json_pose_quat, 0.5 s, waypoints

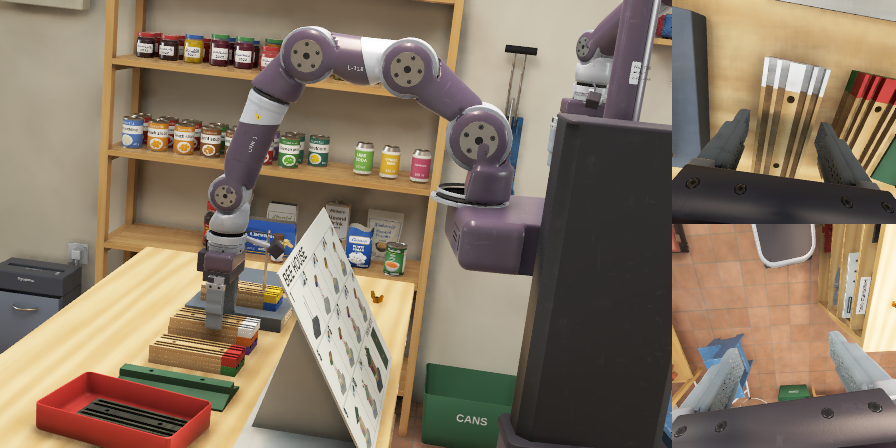R 345 -58 357, 0 0 -100, 0 100 0, 94. L 109 593 56, 0 0 -100, -99 16 0, 72. Base. Camera -1407 432 611, 97 -2 -24, 1 -99 10
{"right": {"position": [0.345, -0.058, 0.357], "rotation": [0.001, 0.000, -1.000, 0.001], "gripper": 0.094}, "left": {"position": [0.109, 0.593, 0.056], "rotation": [0.001, 0.647, -0.762, -0.002], "gripper": 0.072}, "base": [0.000, 0.000, 0.000]}

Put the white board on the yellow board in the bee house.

{"left": {"position": [0.109, 0.593, 0.049], "rotation": [-0.001, 0.647, -0.762, -0.003]}}
